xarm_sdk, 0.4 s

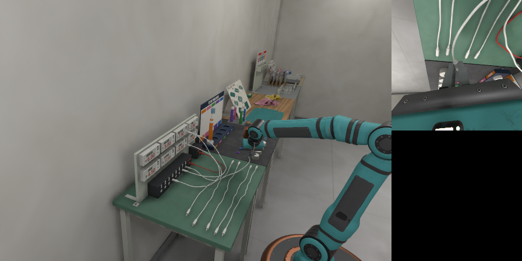R 425 -330 98, 10 -42 -90, 97 24 0, 9. Base. Camera 470 1011 795, 18 -90 -39, -97 -22 5
arm.set_servo_cartesian([425.0, -329.8, 98.2, 179.9, 25.5, 103.7])
arm.set_gripper_position(69)
base.move(0.0, 0.0, 0.0)

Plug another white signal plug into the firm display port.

arm.set_servo_cartesian([426.8, -296.3, 147.1, 180.1, 25.2, 122.6])
arm.set_gripper_position(3)
base.move(-0.1, 0.1, 0.0)
